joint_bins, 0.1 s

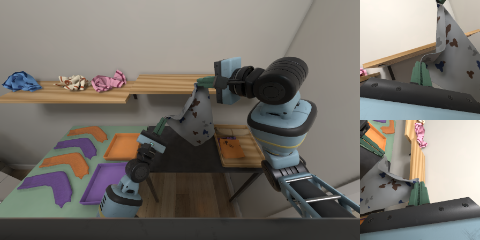R joints 60 15 -21 127 40 -89 -73, 488 -71 508, 73 60 -34, 27 20 94, 2. L joints 10 6 -22 116 41 -2 -71, 485 72 334, 83 -40 38, -15 -83 -53, 2. Torso joints 508. Base. Head 0 42. Camera 109 0 680, 74 0 -67, 0 -100 0

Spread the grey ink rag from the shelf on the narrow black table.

122 131 128 129 129 133 124 8 130 136 129 130 126 122 127 8 128 128 128 128 128 128
